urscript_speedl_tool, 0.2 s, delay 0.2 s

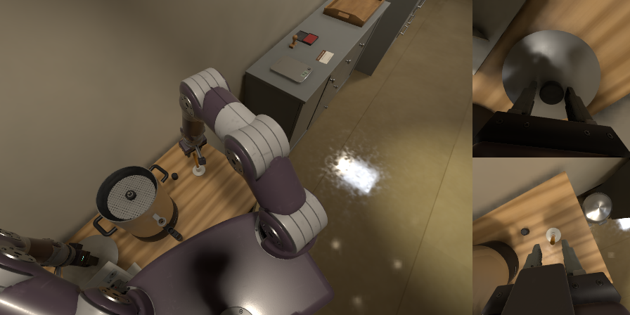R -179 788 508, -18 95 25, 81 -1 59, 41. L -570 938 104, -1 100 0, -100 -1 5, 56. Base. Camera 982, 0 86 52, 100 0 0

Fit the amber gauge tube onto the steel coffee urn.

speedl(in_tool([0.000, 0.000, 0.000, 0.00, 0.00, 0.00]), a=5) # right
rq_move(143) # right
speedl(in_tool([-0.001, 0.001, -0.015, 0.01, 0.00, 0.01]), a=5) # left
rq_move(163) # left
set_base([0.000, 0.000, 0.00])
